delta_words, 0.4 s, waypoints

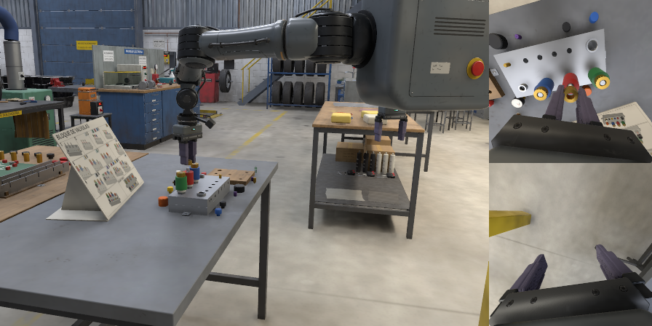R 564 280 1645, 0 100 0, -96 0 -29, 94. L -185 332 1426, 0 100 0, -58 -1 -81, 26. Base. Camera 485, 0 23 97, 100 -2 0

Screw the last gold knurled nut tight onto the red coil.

R right 0 L down 6 near 1 tipaway 0 close 10
